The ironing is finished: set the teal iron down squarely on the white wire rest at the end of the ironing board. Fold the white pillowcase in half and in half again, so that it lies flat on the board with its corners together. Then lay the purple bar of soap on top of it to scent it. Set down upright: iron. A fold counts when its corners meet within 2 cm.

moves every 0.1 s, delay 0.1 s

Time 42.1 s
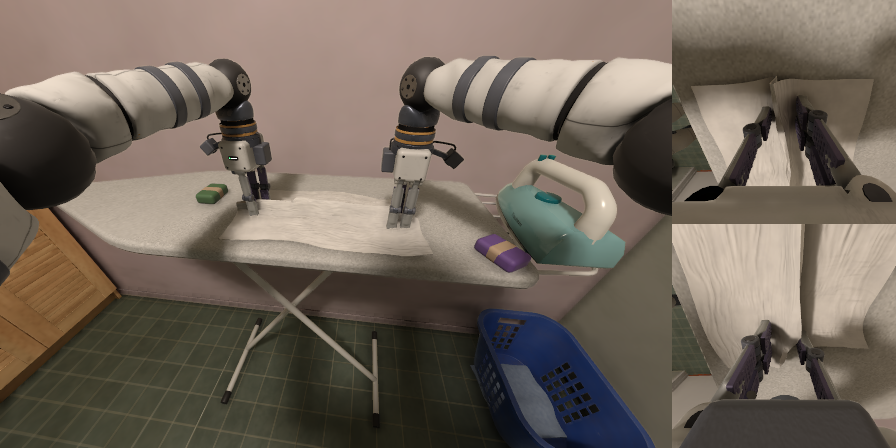C536 R530564347500600501516499599029e560512286 L454565359500600500515500599029e433516296

hold
hold
hold
hold
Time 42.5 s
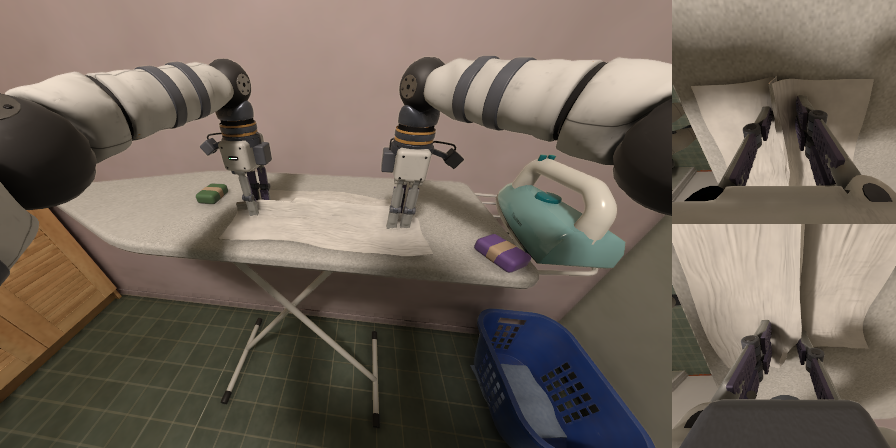C536 R530564347500600501516499599030e560512286 L454565359500600500515500599029e433516296

hold
hold
hold
hold
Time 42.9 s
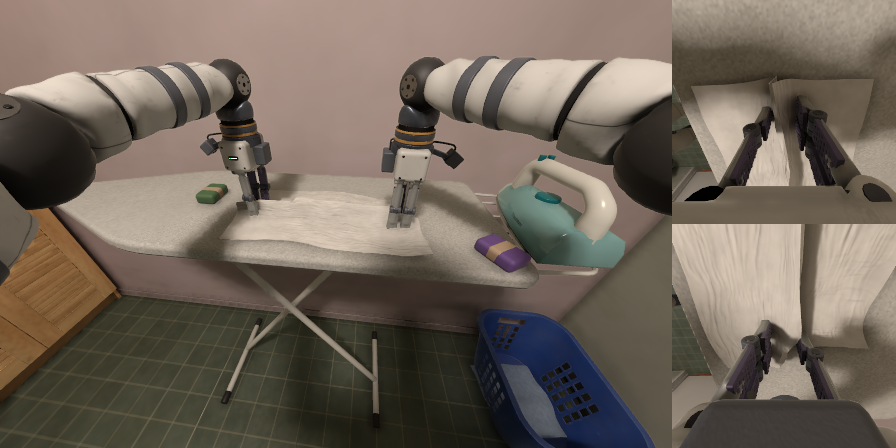C536 R530564347500600501516499599030e560512286 L454565359500600500515500599029e433516296

hold
R501504501499499500490 L500504502500500500490
R501504501499499500490 L500503502500500500490
R501504501500500500490 L500503502500500500490
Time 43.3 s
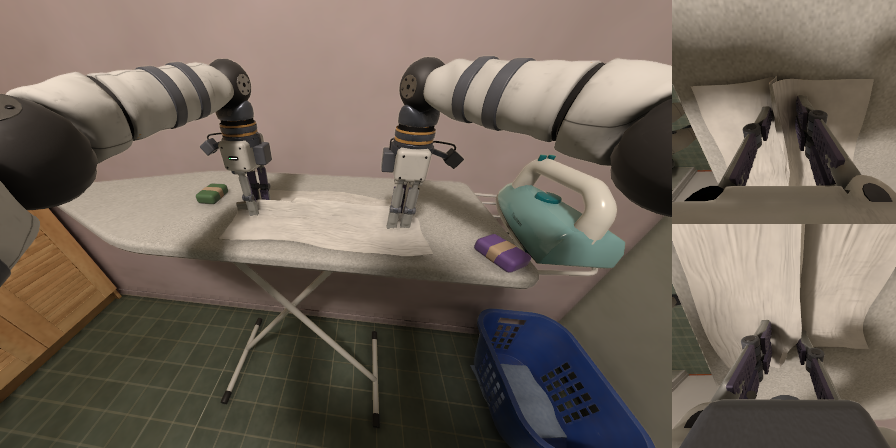C536 R530564347500600500515500599029e560513286 L454565359500600500515500599029e433516296

hold
R500503501500499500490 L500503501500500500490
R501504502500499500490 L500503500500500500490
R501503502500499500490 L500503500500500500494
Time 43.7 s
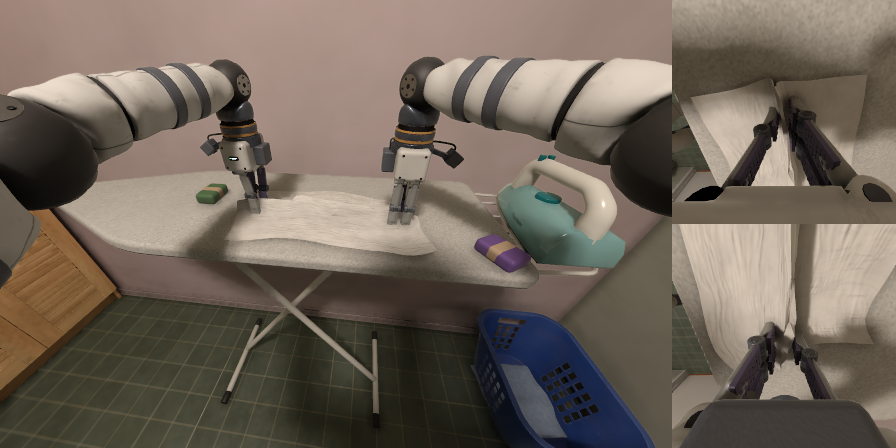C536 R530564346500600500515500599016e560512286 L454565360501600500515500599010e433516296

R501503501500500500494 L500503501500500500495
R500503501501500500495
hold
hold
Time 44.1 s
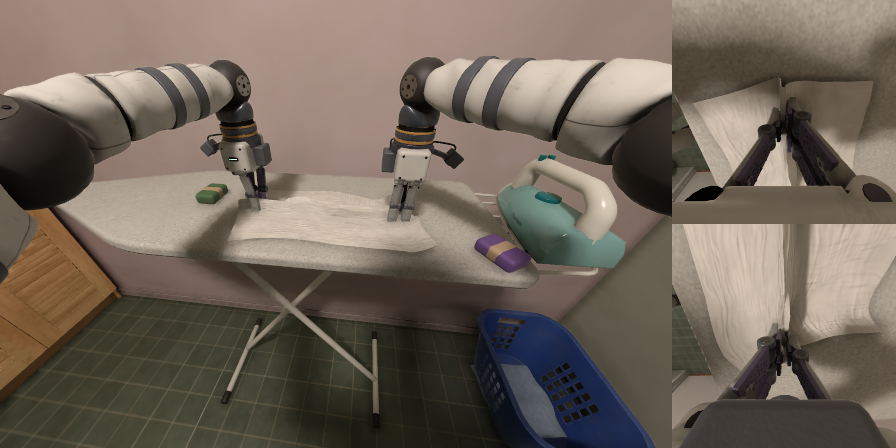C536 R530564347500600501516500599003e560512286 L454565359501600500515499599003e432516296

hold
L500503501
hold
R500504501
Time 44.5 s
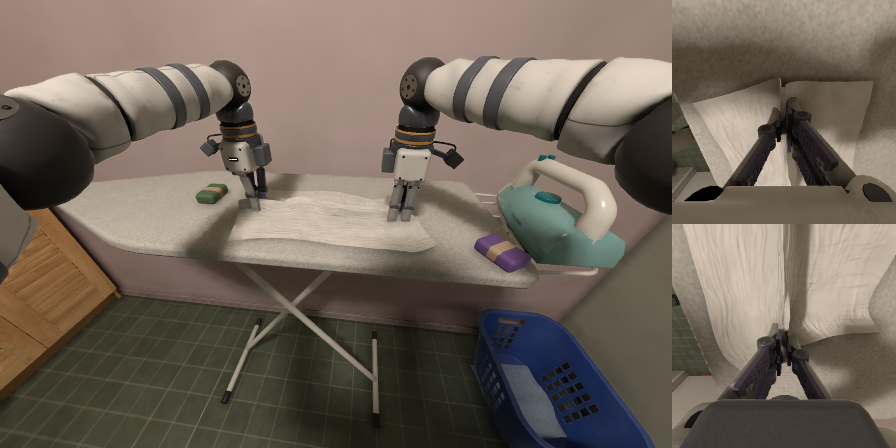C536 R530564347500600501516499599003e560512286 L454565359501600500515499599003e432516296

hold
hold
R500503501
hold
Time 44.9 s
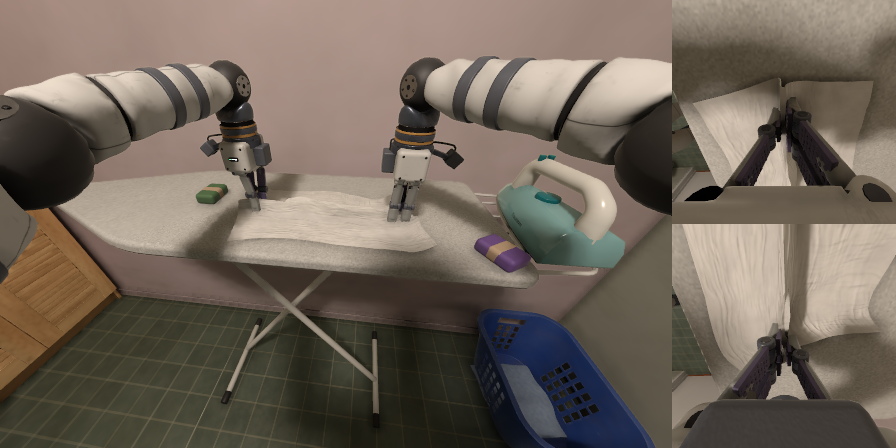C536 R530564347500600501516499599003e560512286 L454565359501600501515499599003e432516296

hold
hold
hold
hold
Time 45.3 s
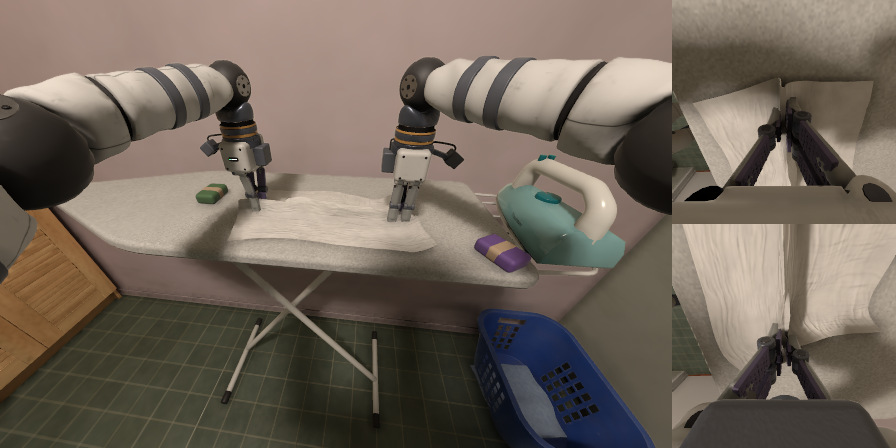C536 R530564347500600501516499599003e560512286 L454565359501600501515499599003e432516296

hold
hold
hold
hold
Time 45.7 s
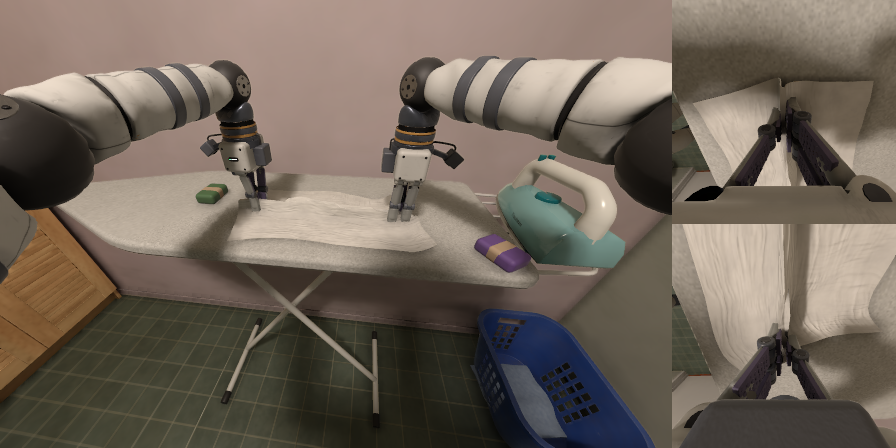C536 R530564347500600501516499599003e560512286 L454565359501600501515499599003e432516296

hold
hold
hold
hold
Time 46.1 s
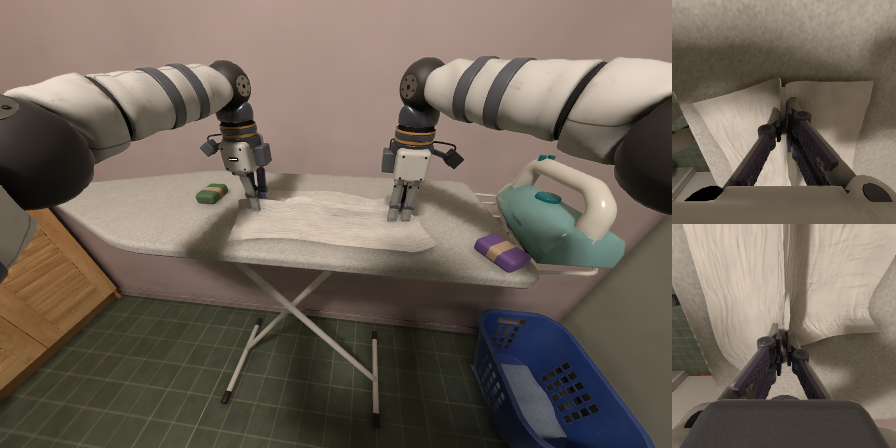C536 R530564347500600501516499599003e560512286 L454565359501600501515499599003e432516296

hold
hold
hold
L500502501
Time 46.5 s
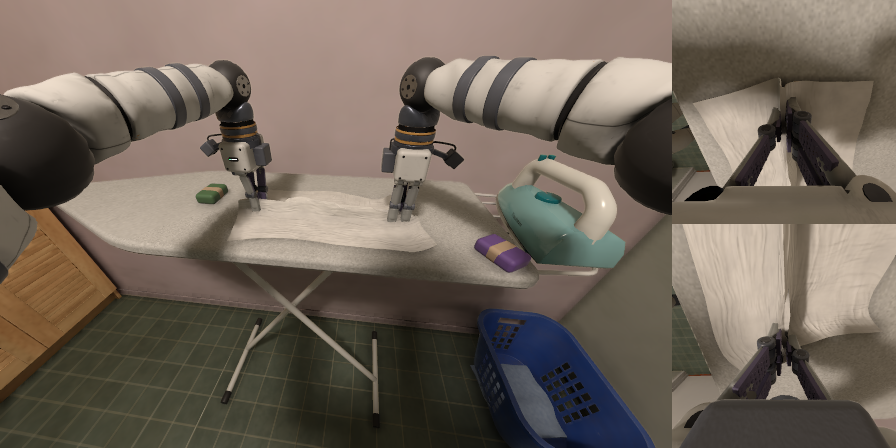C536 R530564347500600501516499599003e560512286 L454565359501600501515499599003e432516296

hold
L500503501
hold
hold
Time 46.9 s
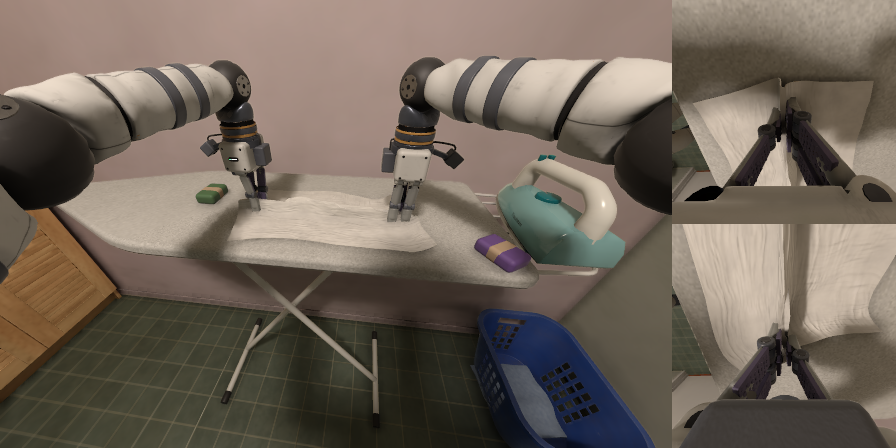C536 R530564347500600501516499599003e560512286 L454565359501600501515499599003e432516296

hold
hold
hold
hold
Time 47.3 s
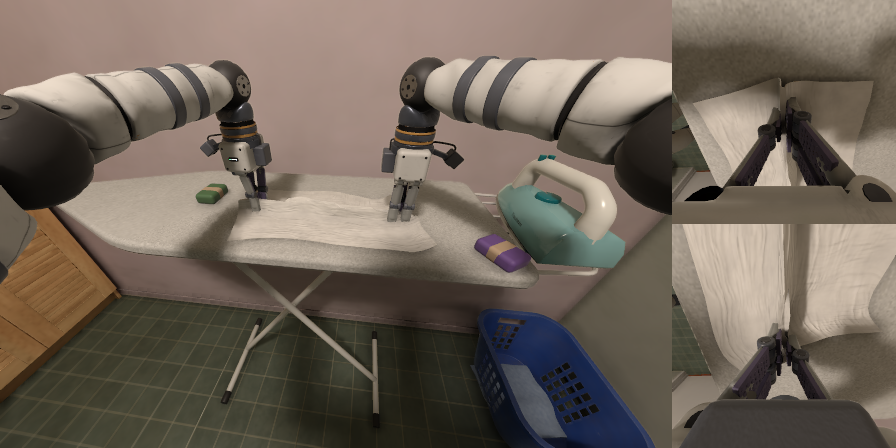C536 R530564347500600501516499599003e560512286 L454565359501600501515499599003e432516296

L500502501
hold
L500503501
hold
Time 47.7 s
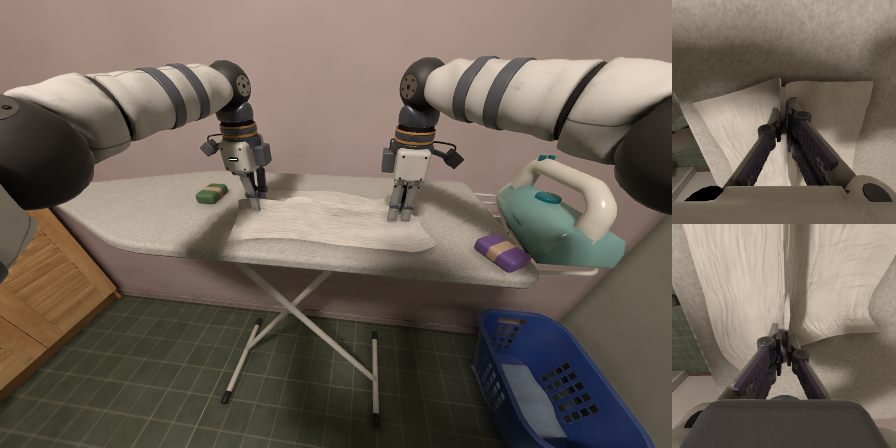C536 R530564347500600501516499599003e560512286 L454565359501600500515499599003e432516296

hold
hold
hold
hold
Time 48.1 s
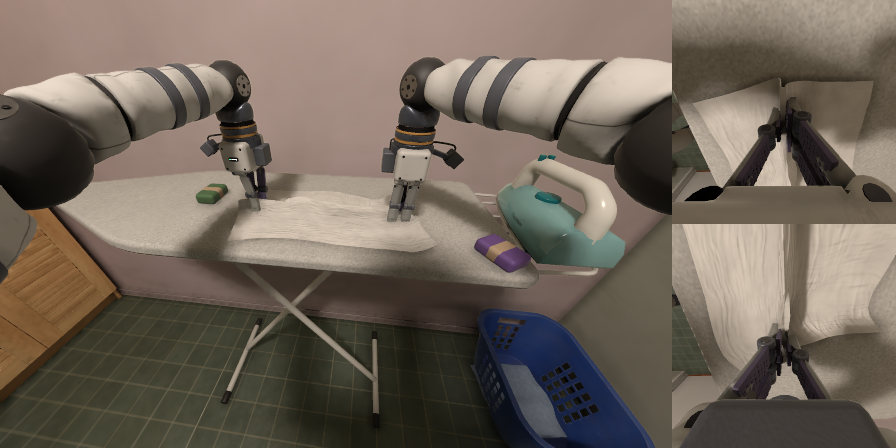C536 R530564347500600501516499599003e560512286 L454565359501600501515499599003e432516296

hold
R500498501501499499500 L500497501501500500500
R500493501502499499500 L500491501502500500500
R500486500504499499500 L499485500504500500500
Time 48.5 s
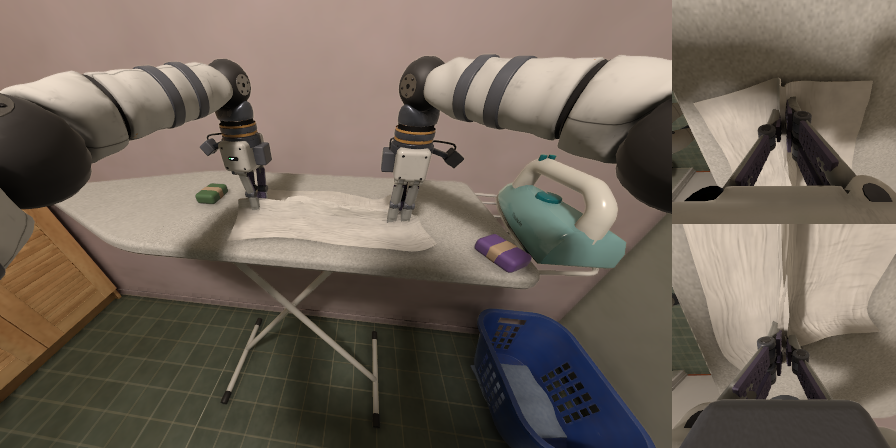C536 R530564346501600502515498599003e560512286 L454564359501600501515499599003e432515295

R501480499505500499500 L500481499505500500500
R501476501507500499500 L500476501507500499500
R500473503509500499500 L500473503508500499500
R500471504510500499500 L500470504510500499500
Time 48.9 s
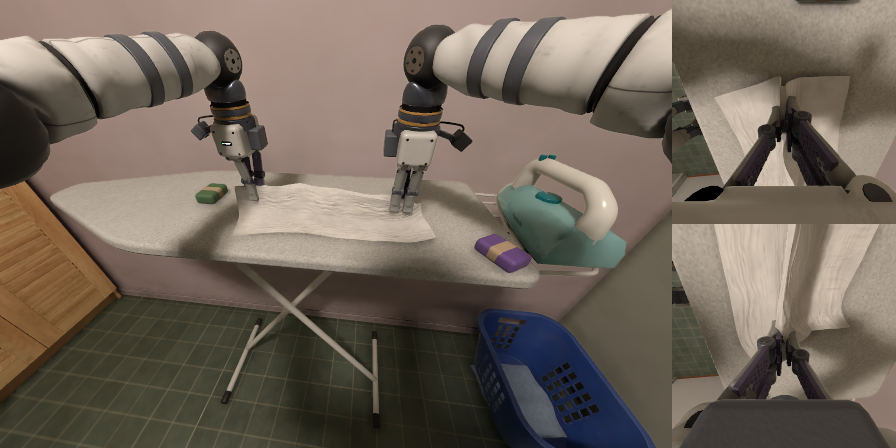C536 R530555347502599510515489598003e562506283 L454555360501599510515490598003e428510293

R501469504510500498500 L501469504510500499500
R501468505510500498500 L501468504511500498500
R500469505510499498500 L501469504510500498500
R500472504509499499500e504489492 L500470505510500498500e492490492
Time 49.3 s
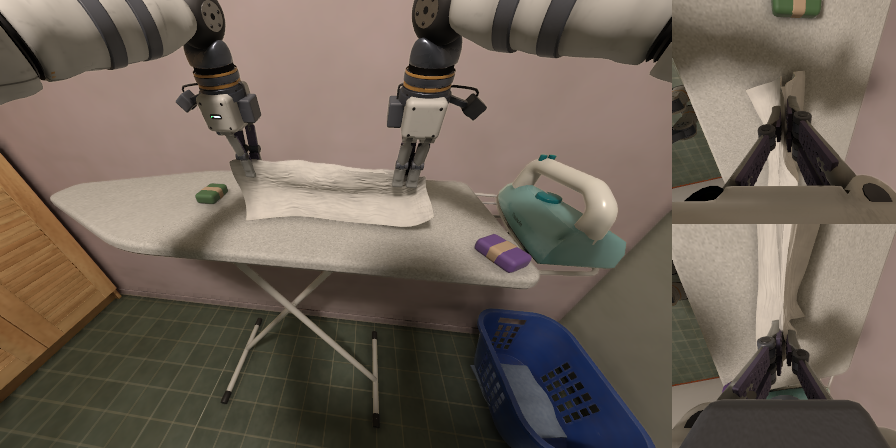C536 R530542349504597525514475596003e563499279 L454542361503597525515475596003e425503288

R501475503508500499500e504491493 L500474504509500499500e494493494
R501482503506500499500 L501481503507500499500
R500488502505500499500 L500488502504500499500
R500493501 L500493502502500500500
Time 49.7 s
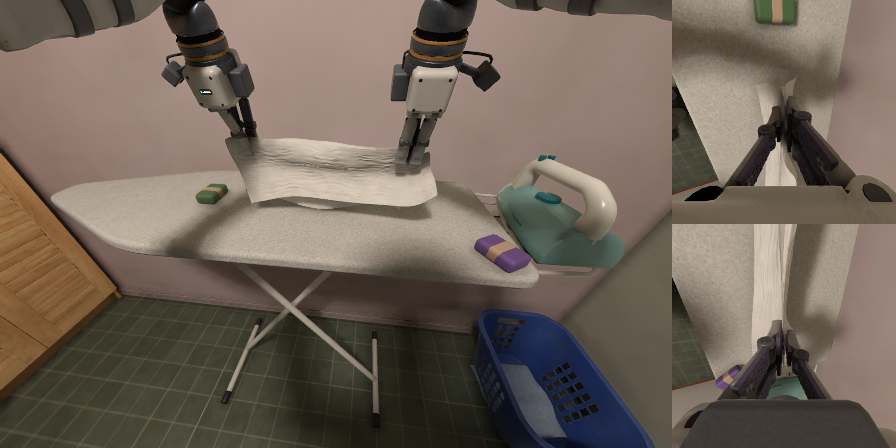C536 R531533350506594535513465593003e564495276 L455532363505593535514464592003e422500286

L500498501501500500500
hold
hold
hold
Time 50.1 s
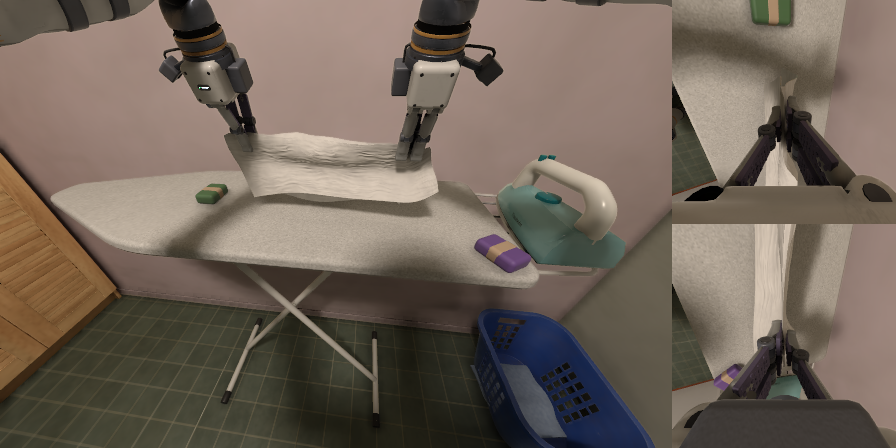C536 R531531350506593537513463592003e564494275 L454531363505593537514463592003e422499285

hold
hold
hold
hold
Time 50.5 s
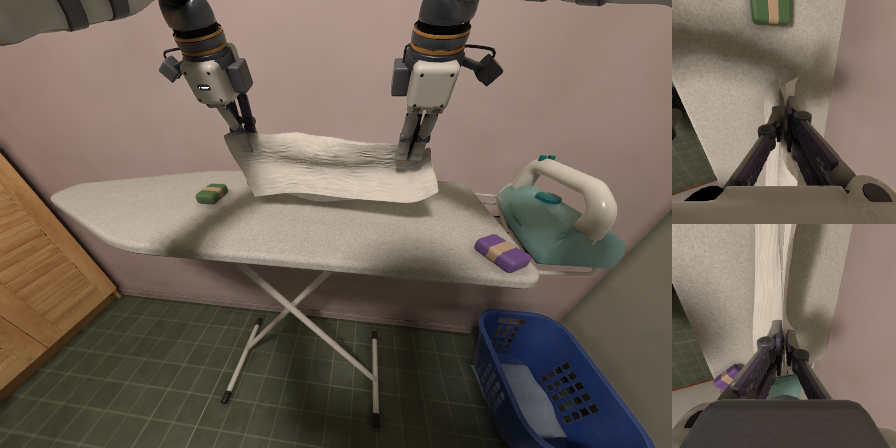C536 R531531350506593536513463592003e564494275 L454531363505593537514463592003e422499285

hold
hold
hold
hold
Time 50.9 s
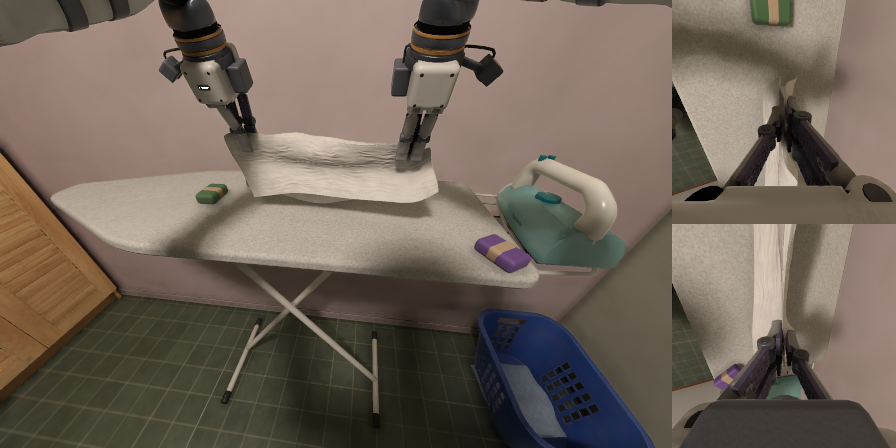C536 R531531350506593536513463592003e564494275 L454531363505593537514463592003e422499285

hold
hold
hold
hold
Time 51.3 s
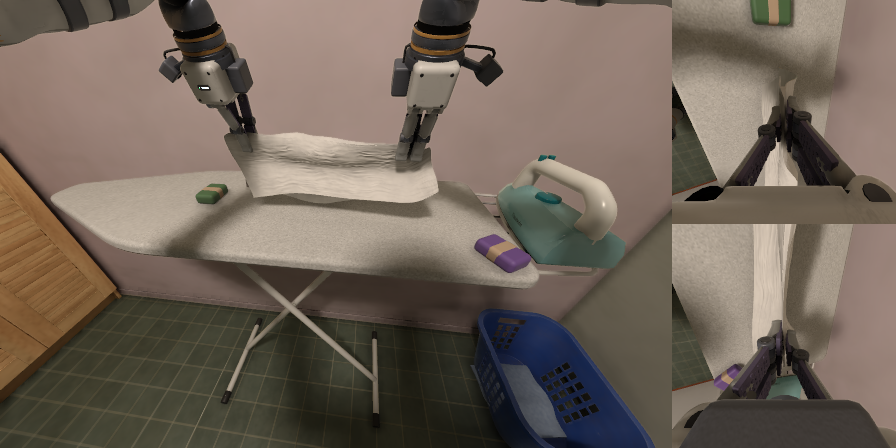C536 R531531350506593536513463592003e564494275 L454531363505593537514463592003e422499285

hold
hold
hold
hold
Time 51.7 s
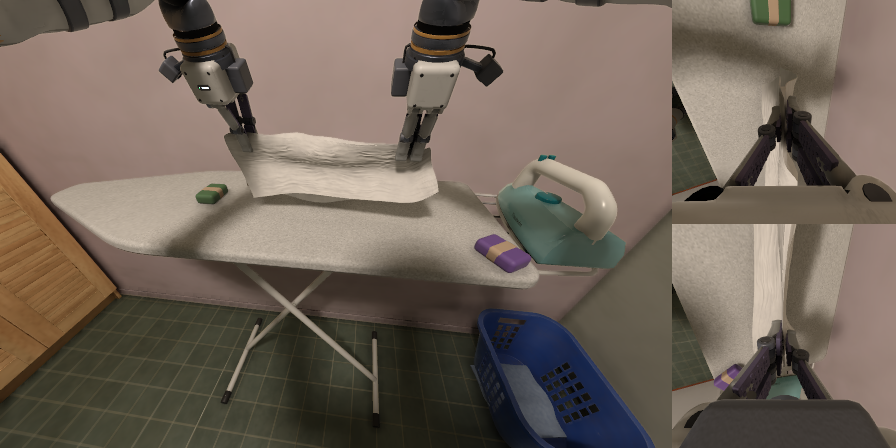C536 R531531350506593536513463592003e564494275 L454531363505593537514463592003e422499285

hold
hold
R500501501503500500500 L500501500503500500500
R500502502506500499500 L500502501506500499500
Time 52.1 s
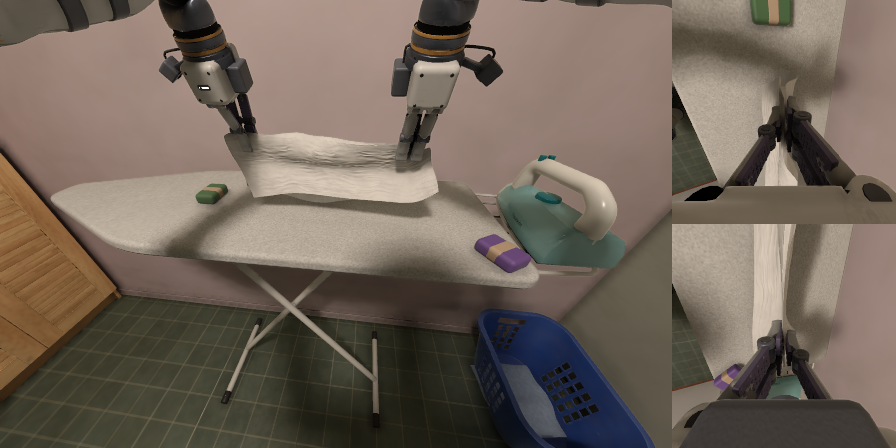C536 R531531350506593537513463592003e564494275 L455531363505593537514463592003e422499285

R501503502509501498500 L500503502509500499500
R501504503512501498500 L499505503512500498500
R501506502515500498500 L500507502515500498500
R500508499517500498500 L500509499517500497500
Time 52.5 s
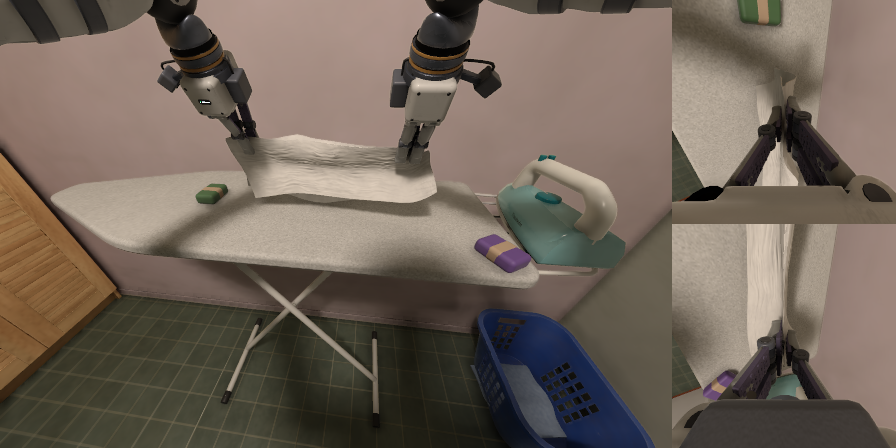C536 R531533351509586550513449585003e569492272 L454533364507586550513449585003e414499282

R499513492514500499500e518496489 L499513492514500498500
R498517485510500499500e517502494 L497516486510500498500
R497519482507500499500e517506497 L497519483508501498500
R497518481506500499500e515508500 L497519481506501499500
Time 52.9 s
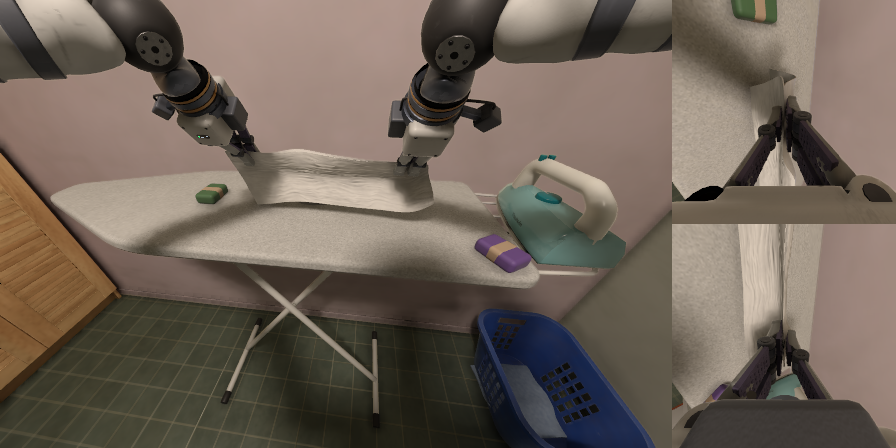C536 R530539347510575565512434574003e576490268 L454539360509575566511434574003e403500275

R497518482504500499500e512509502 L497519481504500499500
R498520483503500499500e508507502 L498519482503500499500
R498521483 L498521483e486515496
R497520483 L497520483e487518498
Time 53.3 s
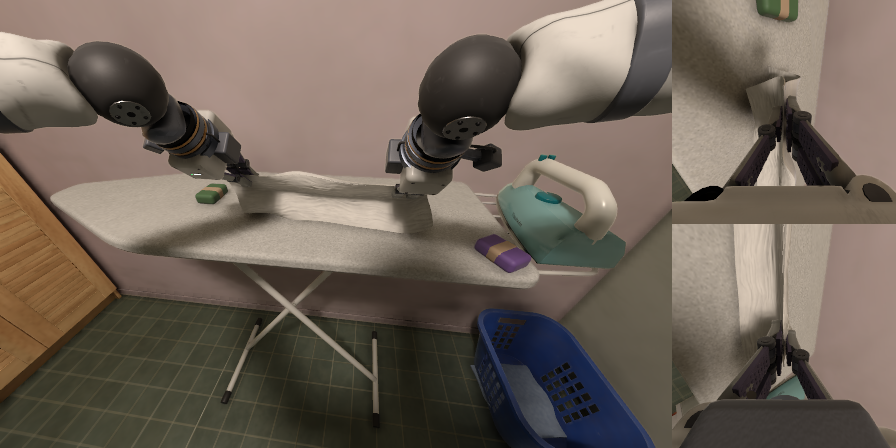C536 R529547340511570570511429569003e581494268 L453547352511570570511429569003e394504270

R497520484 L497520484e490515498
R498520484 L497520485
R498517485 L498517485
R498516486 L498516485
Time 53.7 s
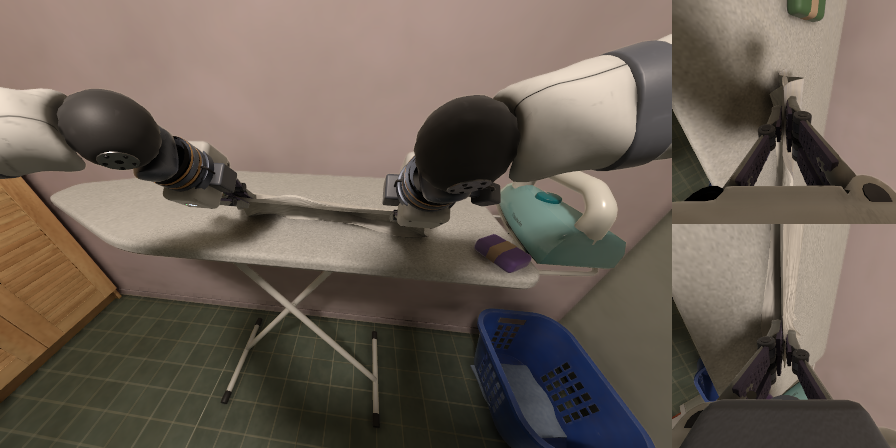C536 R528555333511570570511429569003e582495269 L452555346511570570511429569003e389510269

R498514487 L498514487
R499511489 L498512490
R499507494 L499506494
R500503498
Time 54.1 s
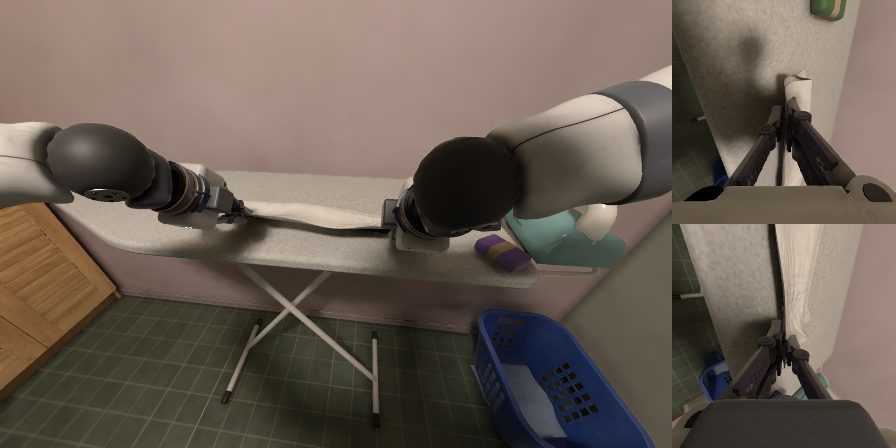C536 R527560328511570570511429569003e581495269 L451560341511570570511429569003e386513267

hold
hold
L500500500
hold
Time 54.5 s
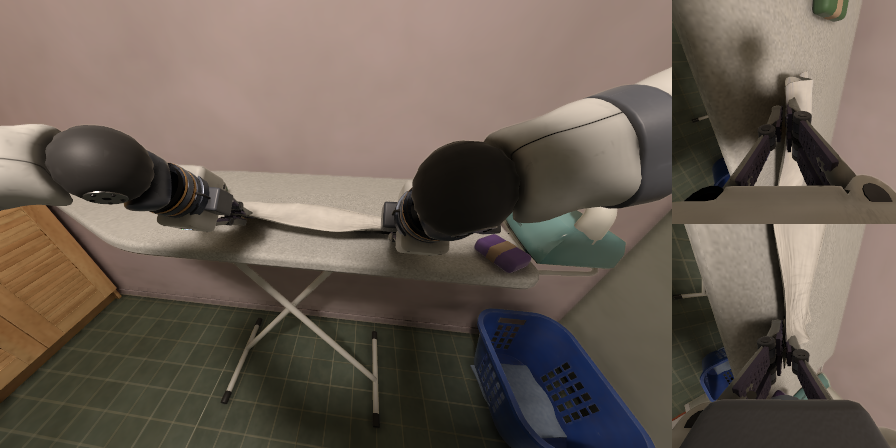C536 R527560328511571570511429570003e581495269 L451560340511571570511429570003e386513267

R500500501500500501533 L500500500500500500533
hold
hold
hold
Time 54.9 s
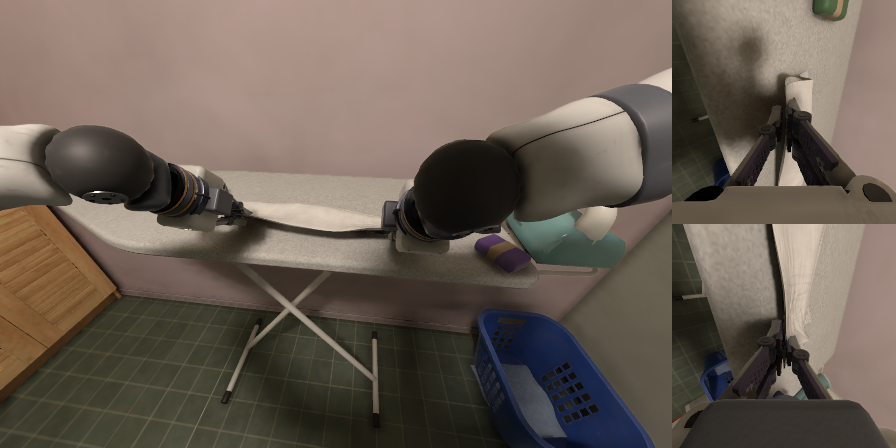C536 R527560328511571570511429570003e581495269 L451560340511570570511429570003e386513267

hold
hold
hold
hold
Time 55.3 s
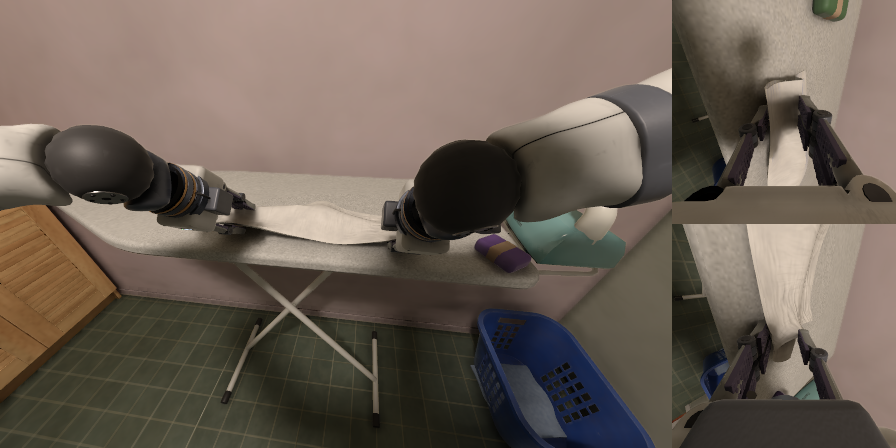C536 R527560328511571570511429570036e581495269 L451560340511570570511429570036e386513267

hold
hold
hold
hold
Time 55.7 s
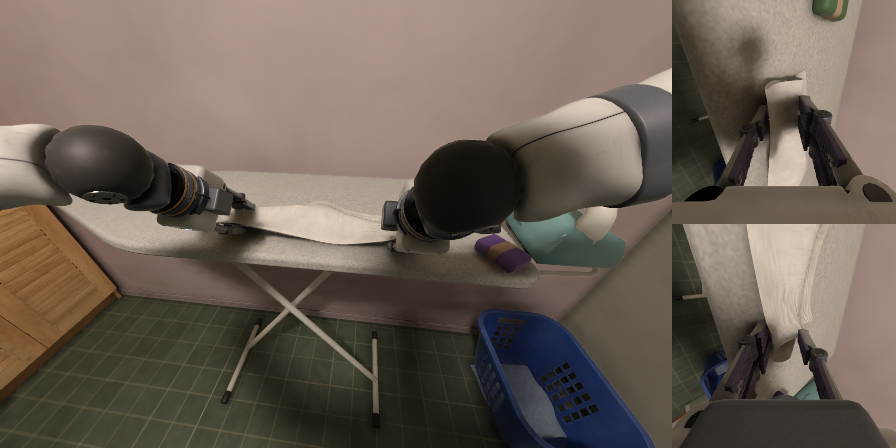C536 R527560328511571570511429570036e581495269 L451560340511570570511429570036e386513267

R500498496499500500500 L500498497
R499495490 L499495491498500501500
R498490484498500500500e504497495 L498490484497500501500e495500493
R497487479496500501500e507501496 L497487479497500501500e493503492
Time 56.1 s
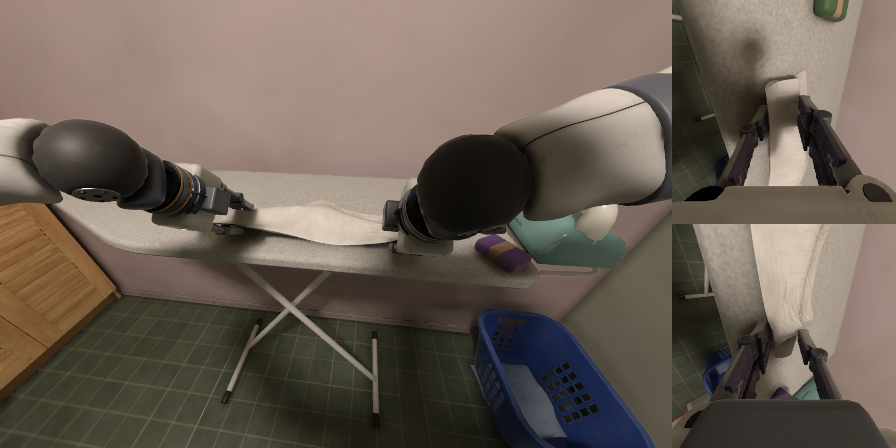C536 R527559325511571569511430570036e581494268 L451559338510572569511430571036e386512266

R497484482493500501500e508501496 L497484481494499501500e496502495
R498481488489500501500e506498494 L497481488489499502500e502496503
R500479497485500502500e504498495 L499480497484500502500e511489510
R501478504483500503500e501499499 L501479504482500502500e519483515
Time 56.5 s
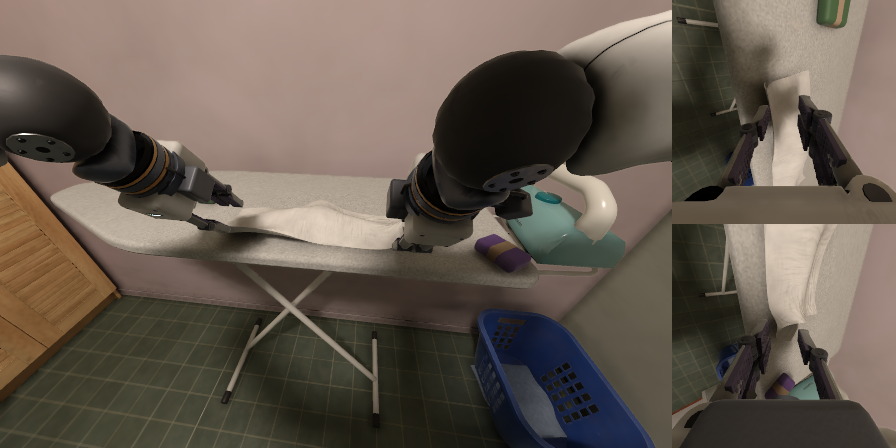C536 R526552319509579560512439578036e584494266 L449552331509579561512439578036e385513264

R501478508481500503500e496501504 L502478507481500503500
R501478509480500503500 L502477508480500503500
R501481508482500503500 L502480508482500503500
R501482507485500502500 L502482507485500502500
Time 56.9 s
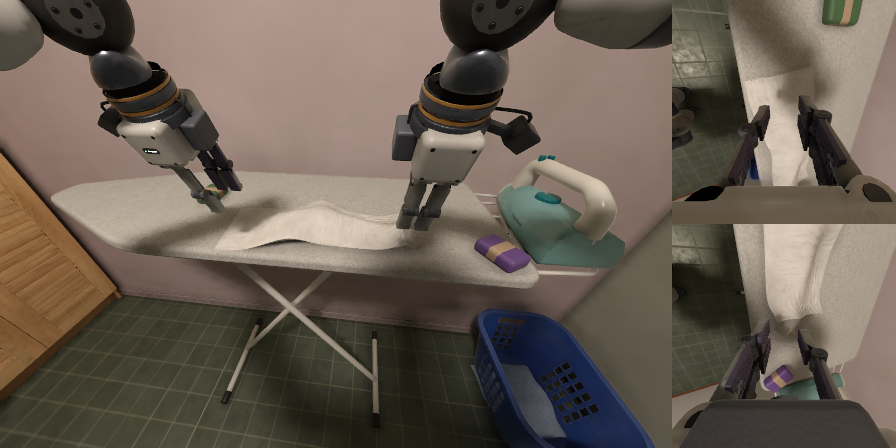C536 R526542322505593536514464592036e583494267 L450543334505593536514464592036e394505271

R501486505489500502500 L501486505489500502500
R500490503492500501500 L500490504493500502500
R500495502496500501500 L500494502496500501500
R499498501499500500500
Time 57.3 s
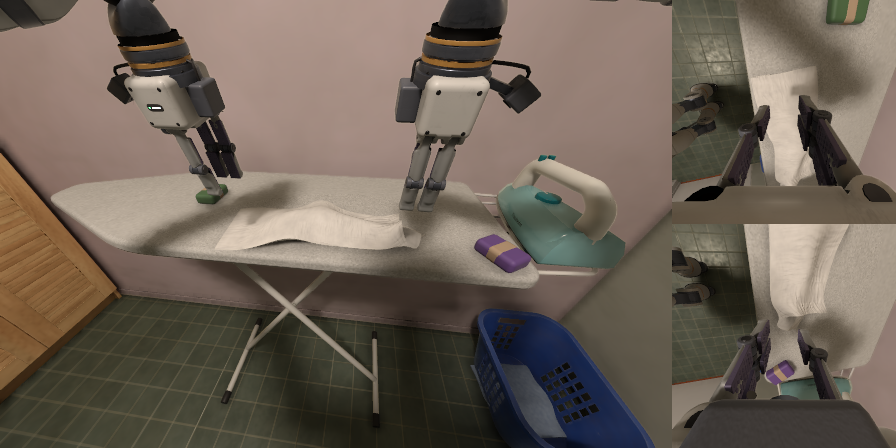C536 R527537323502598521515479597036e578494270 L450537336503598521515479597036e404501277

hold
hold
hold
R505505503501500500464 L500500501
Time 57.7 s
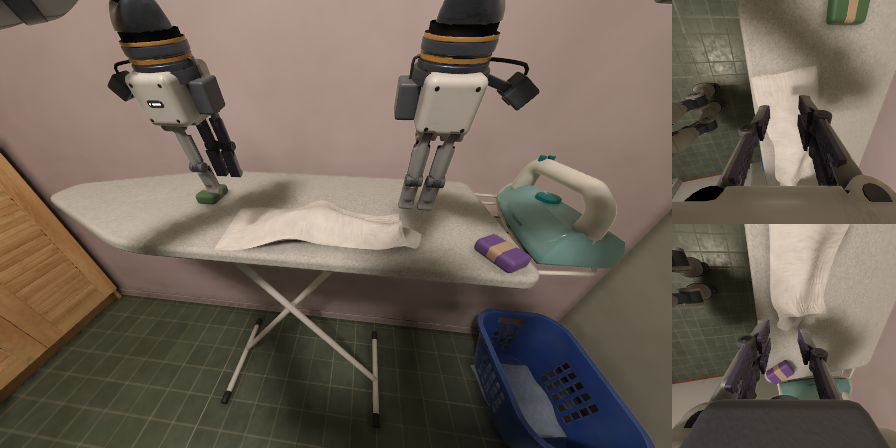C536 R527537324502598520515479597036e577494271 L450537336503598520515479597036e405500277

R510511507502500499500
R517519513504500499500
R523524518505500499500e519515501
R528530521507500499500e523519501
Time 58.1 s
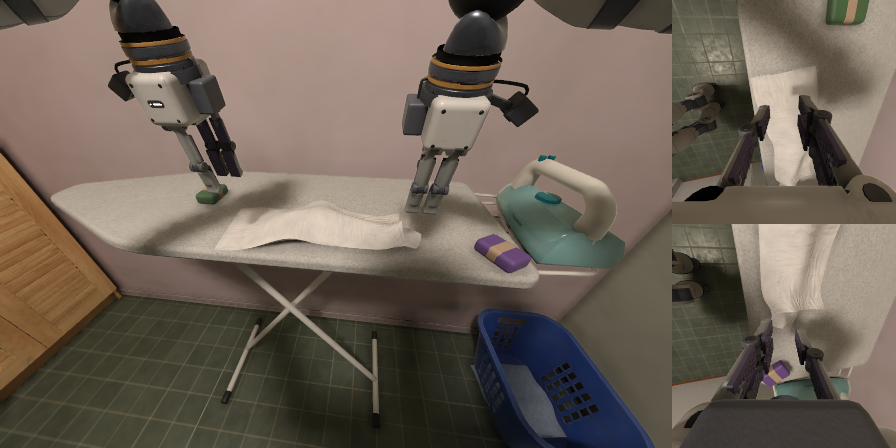C536 R532542328504597524515475596019e580496271 L450537336503598521515479597036e405500277

R530533522507500499500
R525533519506500499500
R518530514504501499500
R509526509503501499500
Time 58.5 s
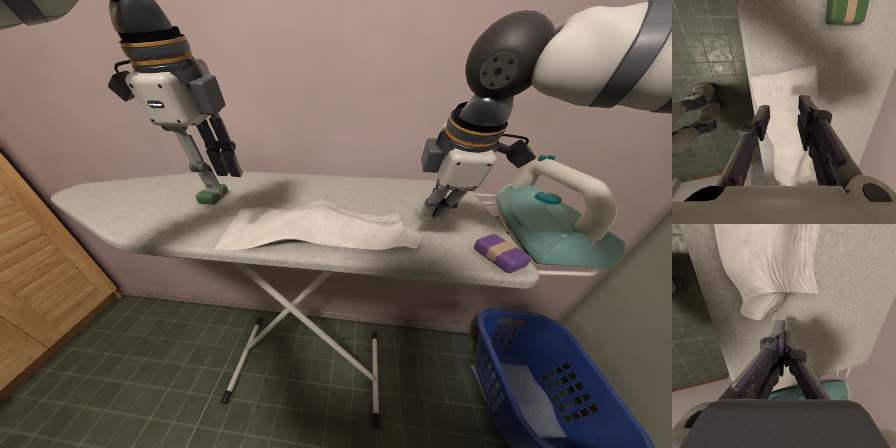C536 R543556336505595532514467593000e588503271 L450537336503598521515479597036e405500277

R504521505
R501515507
R501511511
R500506517
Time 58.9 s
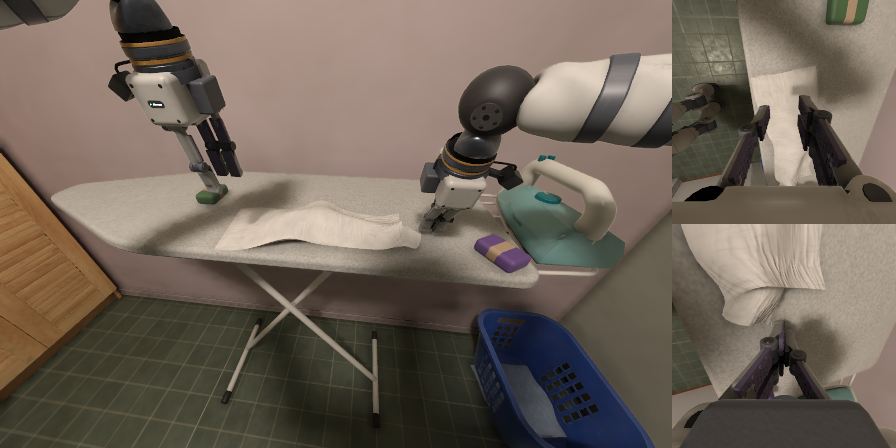C536 R545564339506594534515466593000e590507272 L450537336503598521515479597036e405500277

R500502521e490507510
R500500523e489509511
R500500524e487508511
R500499524
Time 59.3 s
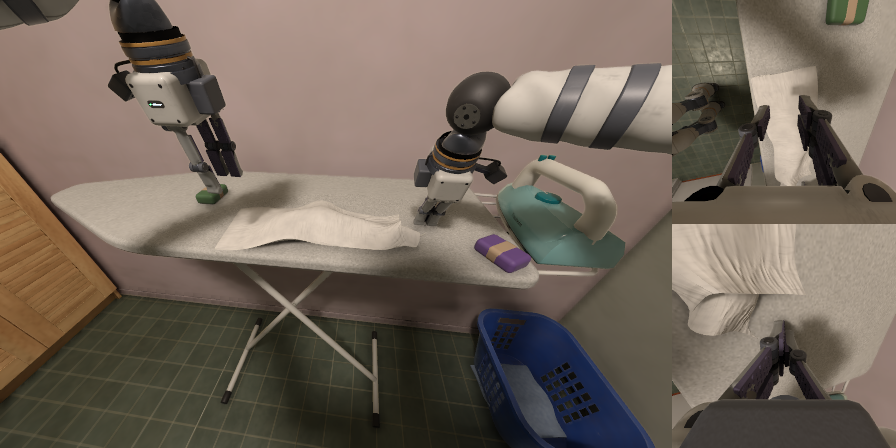C536 R545565348506594533515466593000e586510276 L450537336503598521515479597036e405500277

R500499523
R500499521
R500500517
R500500510
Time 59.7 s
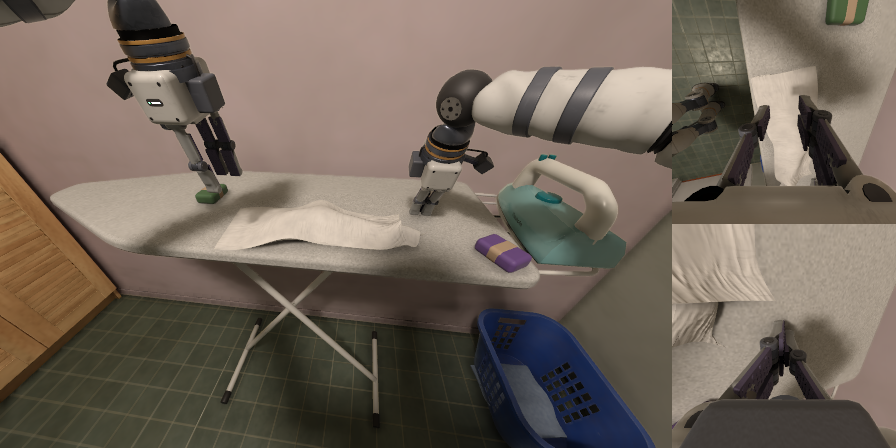C536 R545565357506594533515466593000e579512280 L450536336503598521515479597036e405500277

hold
hold
hold
R500494498
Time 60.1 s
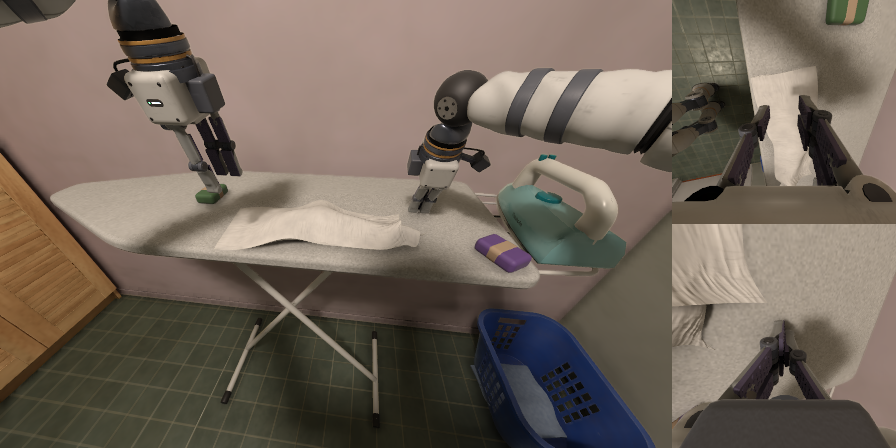C536 R545565358506594534515466593000e577512282 L450536336503598521515479597036e405500277

R500488493500499500500
R500486484
R500489475
R502494466e525492483
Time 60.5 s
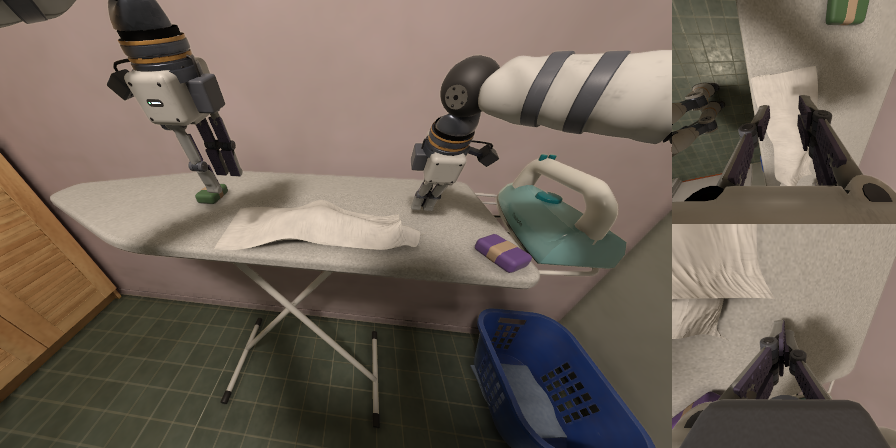C536 R545560354505594534514465593000e579510279 L450537336503598521515479597036e405500277

R503500462
R502508469
R501514480499500501500
R500515489
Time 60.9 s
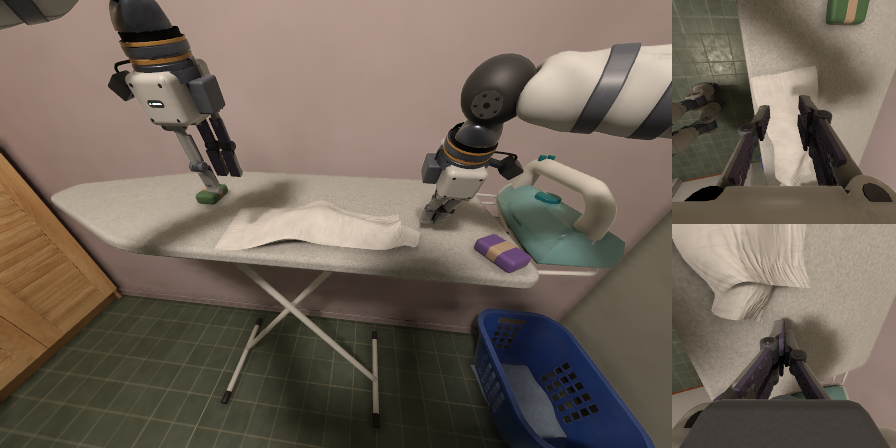C536 R545562341505594535514465592000e589507273 L450537336503598521515479597036e405500277

R500512495
R500507498
hold
hold
